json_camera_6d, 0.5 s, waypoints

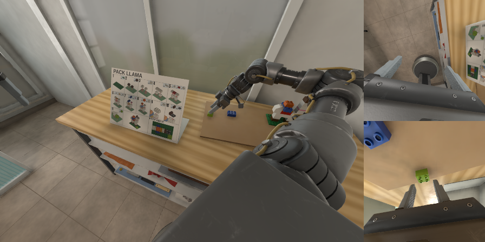R 176 -70 709, -49 50 71, -34 64 -69, 45. L -484 -29 305, 0 73 68, 78 -43 46, 110. Base. Head -39 43. Camera 489, 0 -73 -68
{"right": {"position": [0.176, -0.070, 0.709], "rotation": [0.802, 0.579, 0.146, -0.338, 0.642, -0.688], "gripper": 0.045}, "left": {"position": [-0.484, -0.029, 0.305], "rotation": [-0.631, -0.531, 0.565, 0.776, -0.431, 0.461], "gripper": 0.110}, "base": [0.000, 0.000, 0.000], "head": [-0.683, 0.750]}

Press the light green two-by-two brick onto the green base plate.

{"right": {"position": [0.176, -0.052, 0.726], "rotation": [0.809, 0.571, 0.142, -0.332, 0.643, -0.690], "gripper": 0.045}, "left": {"position": [-0.485, -0.030, 0.306], "rotation": [-0.631, -0.531, 0.565, 0.776, -0.431, 0.461], "gripper": 0.110}, "base": [0.000, 0.000, 0.001], "head": [-0.680, 0.750]}
